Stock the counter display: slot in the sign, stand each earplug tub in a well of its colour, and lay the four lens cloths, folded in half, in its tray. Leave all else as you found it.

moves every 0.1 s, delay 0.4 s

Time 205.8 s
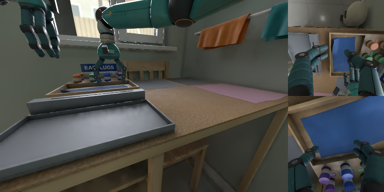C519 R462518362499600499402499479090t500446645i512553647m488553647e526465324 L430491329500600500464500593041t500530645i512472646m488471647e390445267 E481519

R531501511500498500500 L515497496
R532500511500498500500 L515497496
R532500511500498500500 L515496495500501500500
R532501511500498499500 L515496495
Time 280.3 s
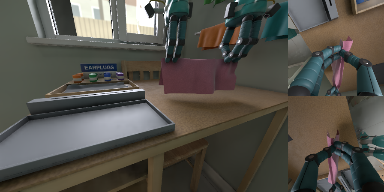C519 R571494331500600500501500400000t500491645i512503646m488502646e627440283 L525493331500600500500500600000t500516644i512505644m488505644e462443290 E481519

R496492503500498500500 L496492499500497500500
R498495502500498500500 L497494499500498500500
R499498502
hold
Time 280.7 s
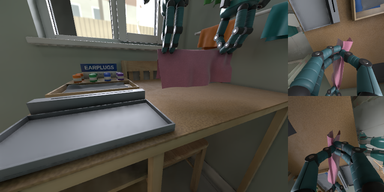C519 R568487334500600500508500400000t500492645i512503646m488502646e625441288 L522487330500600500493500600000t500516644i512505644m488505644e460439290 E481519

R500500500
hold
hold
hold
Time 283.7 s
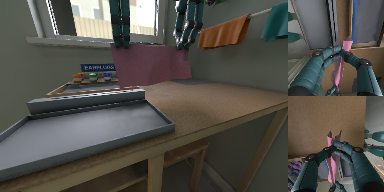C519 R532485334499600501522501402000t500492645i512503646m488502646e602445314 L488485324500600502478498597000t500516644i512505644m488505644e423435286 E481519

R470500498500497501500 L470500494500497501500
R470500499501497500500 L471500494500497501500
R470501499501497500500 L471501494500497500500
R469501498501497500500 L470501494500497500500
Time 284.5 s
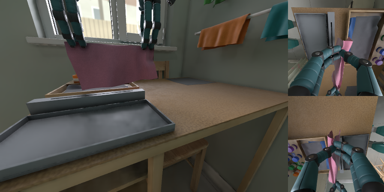C519 R505485334499600503531503405000t500492645i512503646m488502646e577447326 L462485319499600503469497595000t500516644i512505644m488505644e400437275 E481519

R490521496e493508502 L489520496
R495520498e498508502 L496519499
R499516500 L499517499
R500511500 L500510500
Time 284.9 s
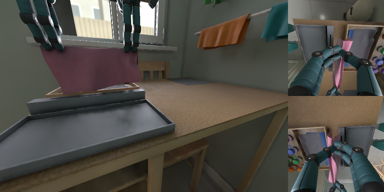C519 R493488332499600502534503406000t500492645i512503646m488502646e565447328 L450488316499600503466497594000t500516644i512505644m488505644e391439268 E481519

R501507500 L500507500
R500504500 L500504500
R500501500
hold
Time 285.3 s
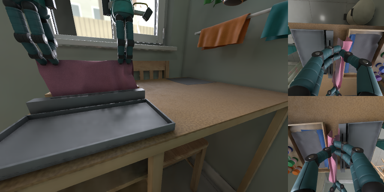C519 R490496331499600503534503406000t500492645i512503646m488502646e563451329 L447495315499600503467497594000t500516644i512505644m488505644e388443266 E481519

hold
hold
hold
hold
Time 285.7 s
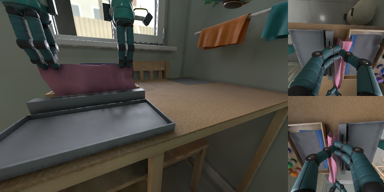C519 R490498331499600503534503406000t500492645i512503646m488502646e564452329 L447498315499600503466497594000t500516644i512505644m488505644e388444266 E481519

hold
R499500503 L499500502501500500500
R498501505 L498501504
R497501507 L497501507e501499501
R497501509 L496501510e503499503
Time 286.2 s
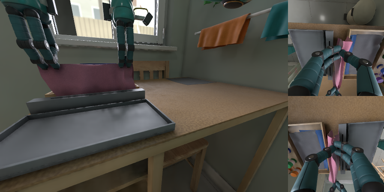C519 R490498331499600503534503406000t500492645i512503646m488502646e564452329 L447498315499600503466497594000t500516644i512505644m488505644e388444266 E481519

R496502511501500500500 L496501512501500501500e503499503
R496502513 L496503512
R495502513 L495503513
R495503513501500501500 L494503513501500500500
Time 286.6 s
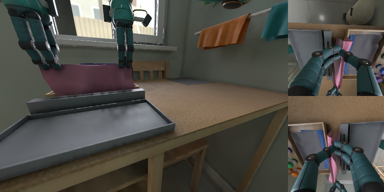C519 R489499333499600503534503406000t500492645i512503646m488502646e563452329 L446498317499600503467496594000t500516644i512505644m488505644e388444267 E481519

R495504513 L495503512
R496504512501500500500 L495504512501500500500
R496505512502500500500 L495506512502500501500
R496506512 L495507512
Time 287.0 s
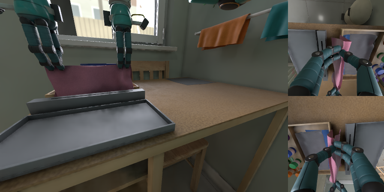C519 R487499338499600504534504406000t500492645i512503646m488502646e561453329 L444499322498600504467495594000t500516644i512505644m488505644e390444268 E481519

R496507511502500501500 L496507512502499501500
R496508511 L496507511
R496508511502501501500 L496507511502500500500
R496508511 L496508511502500500500
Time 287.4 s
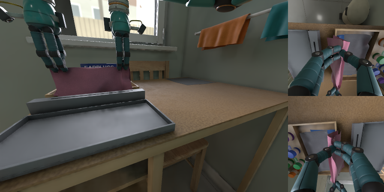C519 R485501344498600506534506406000t500492645i512503646m488502646e559454330 L442501328498600506467494594000t500516644i512505644m488505644e391446270 E481519

R496508511502500501500 L495508511502500501500
R496508511502500501500 L495508510502500501500
R496508511502500500500 L496508510502500501500
R496508511502500500500 L496509510502500501500m500509494
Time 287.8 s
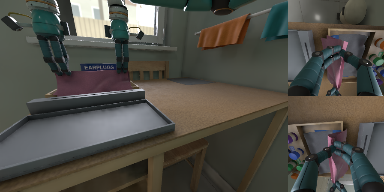C519 R483505349497600508533509406000t500492645i512503646m488502646e557455330 L440504333497600508466491594000t500516644i512505644m488505644e392448271 E481519

R496509510502500501500 L496509511
R496509510502500501500 L496508511502500501500
R496508511502500501500 L496508510
R496508511502500501500 L496508510502500500500
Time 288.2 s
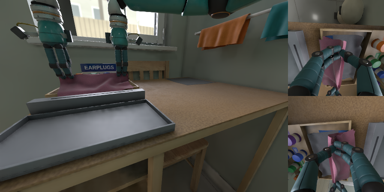C519 R482508354496599511533511406000t500492645i512503646m488502646e555457330 L438508338496599511467488594000t500516644i512505644m488505644e393450273 E481519

R496508510 L496508511502500500500
R496508510502500500500 L496508511502500501500
R497508511502500501500 L495508510502500501500
R497507510502500501500 L496507509502500501500
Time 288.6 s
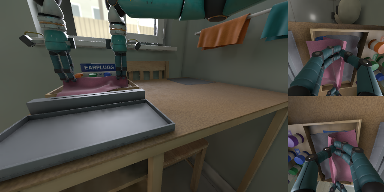C519 R480512359495599513533514407000t500492645i512503646m488502646e554459330 L437512343495599513467486593000t500516644i512505644m488505644e394452275 E481519

R497506508 L497506508
R497505507 L497505507501500500500
R498504506501500500500 L497503506
R499502504 L498502504
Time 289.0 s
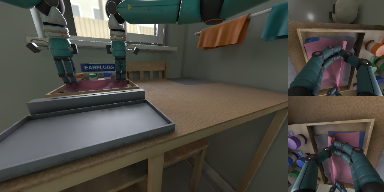C519 R478515363495599516533516407000t500492645i512503646m488502646e552461330 L435515347494599516467484593000t500516644i512505644m488505644e395455276 E481519

R500501502
hold
L500500500
hold
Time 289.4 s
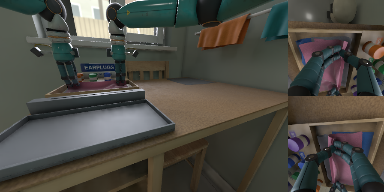C519 R477518367494598517533518407000t500492645i512503646m488502646e550462330 L434518351494598517467482593000t500516644i512505644m488505644e397456277 E481519

R500500500
L500500501
R500500500500501500500 L499500502
R500500501 L499500503
R500500501500501500500 L499500504500501500500
R499500501 L498500505
R499501501500501500500 L498500506501501500500
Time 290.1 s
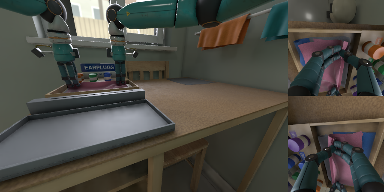C519 R477518367494598518533519408000t500492645i512503646m488502646e549463330 L434518352494598517467482593000t500516644i512505644m488505644e397456277 E481519

L498501506501501500500
R500501501500501500500 L498501506500501500500
L498500505
R500500501500501500500 L498500504500501500500
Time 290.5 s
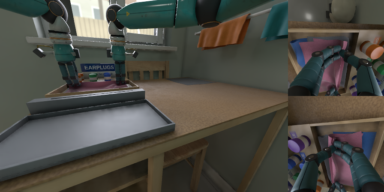C519 R477518367494598518532519407000t500492645i512503646m488502646e549463330 L433518353494598517468482593000t500516644i512505644m488505644e398457278 E481519

hold
L500500501
L500500501
hold
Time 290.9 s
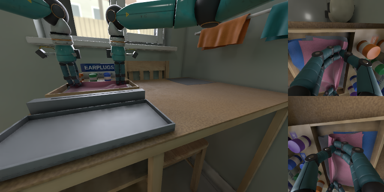C519 R476518368494598518531519407000t500492645i512503646m488502646e549463330 L433518356494598518469481593000t500516644i512505644m488505644e399457279 E481519

hold
L500499499
R501498499 L500498499
R501497498499500500500 L500496498499500500500
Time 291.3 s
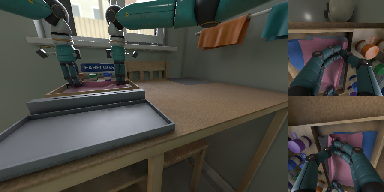C519 R476518368494598518530519406000t500492645i512503646m488502646e548463330 L432518357495598518470481594000t500516644i512505644m488505644e400457279 E481519

R501497498 L501495497
R501497498499500499500 L502494497499499500500
R501495497499500499500 L502493496498499500500
R501495497498500499500 L502493495498500499500
R501496497 L502493496499500499500
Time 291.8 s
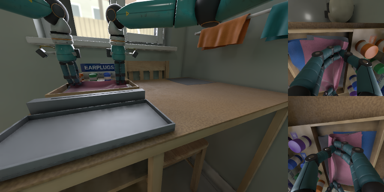C519 R477518367494598517530518406000t500492645i512503646m488502646e549462330 L432517356495598517470482594000t500516644i512505644m488505644e400457279 E481519

R501496497499499500500 L501493496499500499500
R501495497499499500500 L501493496498499500500
R501495497498500499500 L502493496498499500500
R501496498498500499500 L502494497
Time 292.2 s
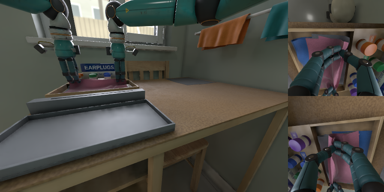C519 R477516366495599515530516406000t500492645i512503646m488502646e549461330 L433514354495599515469484594000t500516644i512505644m488505644e400455279 E481519

R500497498 L501495497499500499500
R501497498 L500495497
R501498499499499500500 L500496498499500500500
R500499499 L501498499
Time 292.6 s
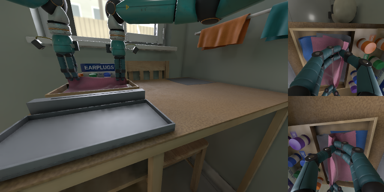C519 R478514365496599513531514406000t500492645i512503646m488502646e549461330 L434511353495599513469486594000t500516644i512505644m488505644e399454279 E481519

Le501496500
R500500500
hold
hold
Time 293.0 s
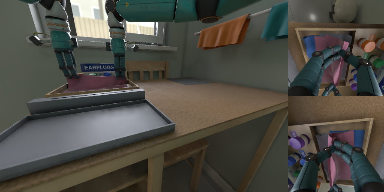C519 R478513364496599512532512406000t500492645i512503646m488502646e549460330 L434509351496599512469488594000t500516644i512505644m488505644e399453279 E481519

R501499499 L500499499
R501497498 L501497497
R501496496499500499500 L502495496499499499500
R502495495 L502495495
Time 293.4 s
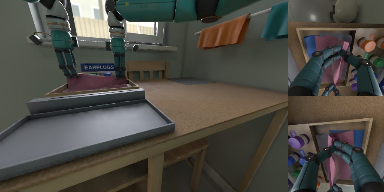C519 R478512364496599511532512406000t500492645i512503646m488502646e549460330 L434509351496599511469488594000t500516644i512505644m488505644e400452279 E481519

R502494495499500500500 L502494494499500500500
R503493494499499500500 L503493493498500500500
R503493494498499499500 L503493493
R503493494 L503493493499499499500
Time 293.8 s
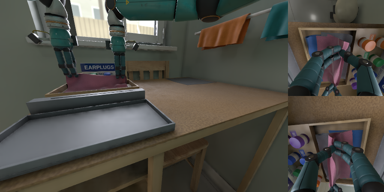C519 R478511363496599511532511406000t500492645i512503646m488502646e549459330 L435508350496599511468489594000t500516644i512505644m488505644e399451278 E481519

R502493493 L502493493498499499500
R502493493499500499500 L502493493
R503494493498500499500 L503494492499500500500
R502496493 L504495491499500499500
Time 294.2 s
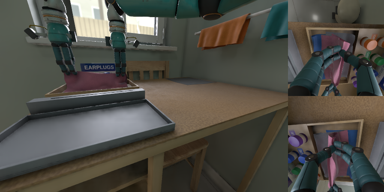C519 R479508360497600509533509406000t500492645i512503646m488502646e550458330 L436505347497600509468490594000t500516644i512505644m488505644e398449277 E481519

R503498494499499500500 L504497491
R503498495 L503499491499499500500
R502499494499500500500 L503499491
R502500494 L503499491499500500500
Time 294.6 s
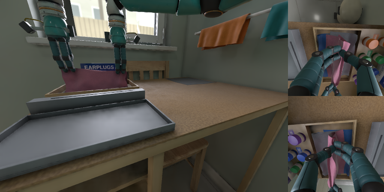C519 R480505357498600507533507406000t500492645i512503646m488502646e551456330 L437502344497600507467492594000t500516644i512505644m488505644e397448276 E481519

R502500496499500499500 L503499492
R501500497 L503500494499500499500
R501500497 L502500496
R501500498 L501500497
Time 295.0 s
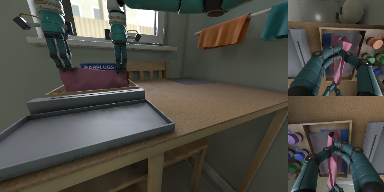C519 R481505355497600506534506406000t500492645i512503646m488502646e553456330 L439501340498600506466494594000t500516644i512505644m488505644e396447275 E481519

L500500498
L500500499
hold
hold
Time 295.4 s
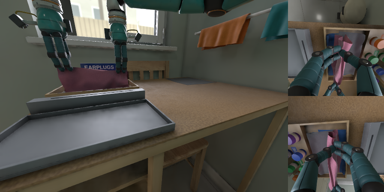C519 R482505353498600505534505406000t500492645i512503646m488502646e553456330 L440501337499600505466495594000t500516644i512505644m488505644e395447274 E481519

R500498500502500501500 L499498502
R499495501505500502500 L499495503
R499492503507501503500 L499492504501500501500
R499491505509501504500 L498491505
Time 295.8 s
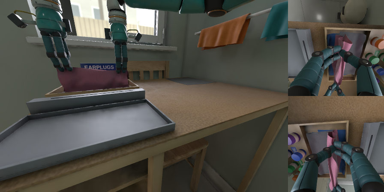C519 R482505353498600505534505406000t500492645i512503646m488502646e553456330 L440501336499600505466495594000t500516644i512505644m488505644e394447274 E481519

R498489506511500504500 L497489507501500501500
R497488505513500504500 L497487508502500500500
R498488506514500505500 L497487508502500500500
R498488506513500505500 L497488508501500501500
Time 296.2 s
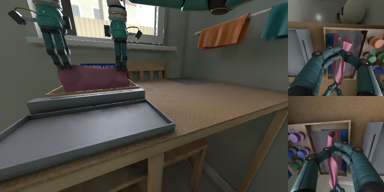C519 R481503353496599511533512406000t500492645i512503646m488502646e555455330 L439499338498600505466494594000t500516644i512505644m488505644e395446274 E481519

R498488507513500505500 L497488508501500501500
R497490507513500505500 L497489509502500501500
R496492508513500505500 L496491510
R496494510513500505500e506496499 L495493512502500501500
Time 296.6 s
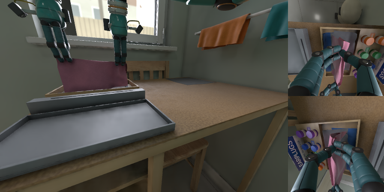C519 R480497357489594532532534412000t500492645i512503646m488502646e559453330 L438493341498600508466492594000t500516644i512505644m488505644e397444275 E481519

R495498513514500505500 L494496515
R495500515514500505500 L494498516502500501500
R495502516513501505500 L494500516
R494502516513501505500 L494499517502500501500
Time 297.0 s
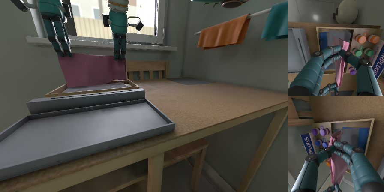C519 R479493361482585550529553420000t500492645i512503646m488502646e562451329 L436488346496599510467490594000t500516644i512505644m488505644e399442276 E481519

R494502515513500505500 L493500517502500501500
R494502515513500505500 L493500517502500501500
R494502515513500505500 L494500516502500500500
R495503514512500505500 L494500515502500500500
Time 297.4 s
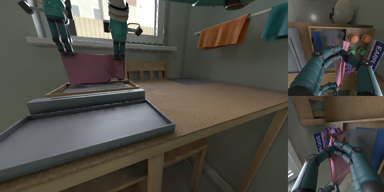C519 R477492367477573565524568431000t500492644i512503646m488502646e564453329 L434488352496599512467488593000t500516644i512505644m488505644e403442279 E481519

R496502512511500504500 L495500514502500501500
R496502510509500503500 L496500511
R497501508506500503500 L497500508
R498501505504500502500 L497500506501500500500
